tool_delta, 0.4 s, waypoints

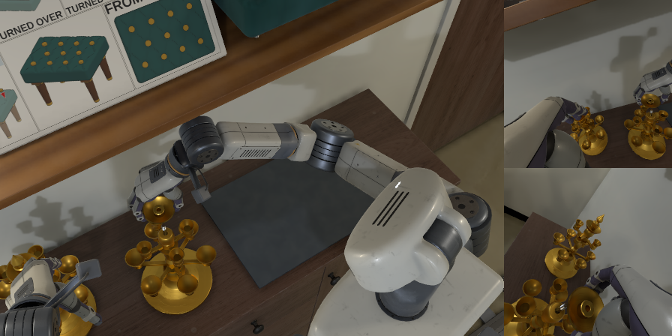R -185 1035 598, 0 100 0, -98 0 -22, 54, tips 14 13 124, 24 82 125, 6 80 125, -10 43 56, -22 42 51. L -269 830 335, 25 94 23, 68 0 -73, 96, tips 15 12 123, 21 -106 124, 4 -106 125, -13 -107 122, -28 -104 102. Base. Camera 1351, 1 83 56, 100 -1 0

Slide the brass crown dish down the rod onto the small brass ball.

R525496503500500500486t500508499i499497500m500496499r500500500l501498502 L500500500500499500500 B500499500
